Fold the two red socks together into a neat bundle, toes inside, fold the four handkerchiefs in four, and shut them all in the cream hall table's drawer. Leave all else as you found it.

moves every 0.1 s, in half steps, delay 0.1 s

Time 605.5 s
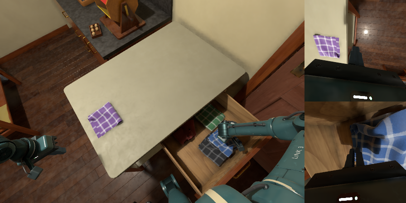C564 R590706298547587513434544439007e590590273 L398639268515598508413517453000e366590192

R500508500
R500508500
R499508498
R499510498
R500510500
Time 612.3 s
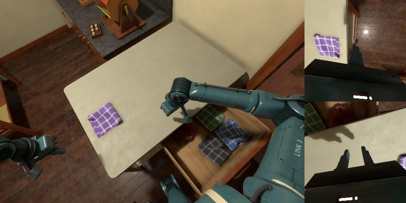C564 R504652313489599506420495440037e579592284 L398638268515598508413517453000e366590192

R411496509497500500500
R411498509497500500500
R412498508499500498500
R414496506499500498500
R412498508496500498503
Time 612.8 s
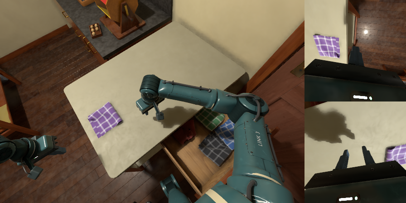C564 R480651315491600503420494440041e556604293 L398639268515598508413517453000e366590192

R412502508
R414508506499498498500
R417512507498500497500
R415516508498500497500
R414520506499500496500
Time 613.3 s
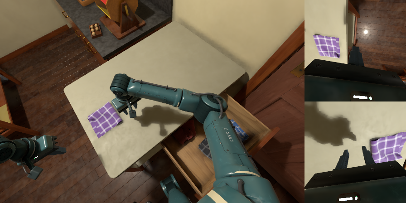C564 R456653317493600500420494440041e531607296 L398638268515598508413517453000e366590192

R414520506499500496500
R417518507498500497500
R435512505499500498500
R468506502
hold
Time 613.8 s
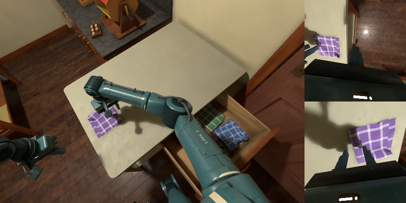C564 R434657318497600497420496441044e505605292 L398639268515598508413517453000e366590192

hold
hold
R499524508
R500544513
R502534509
